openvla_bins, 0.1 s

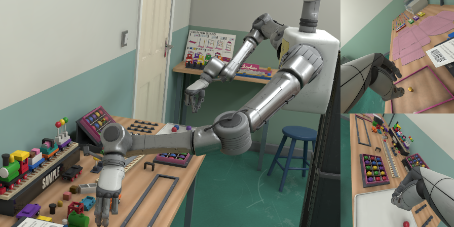R 111 -16 2344, -8 96 28, -85 8 -52, 0, tips 17 40 134, 20 53 135, 7 47 74, -11 45 65. L -188 295 1398, -8 97 23, -3 -23 97, 26, tips 15 -29 134, 26 -72 135, 6 -72 135, -11 -43 71. Base. Camera 802, 8 -96 -28

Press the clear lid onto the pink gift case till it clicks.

128 128 128 128 128 128 0 128 128 128 128 128 128 128 128 128 128 128 128 127 137 130 128 128 128 64 128 128 128 128 128 128 128 128 128 128 128 128 128 128 128
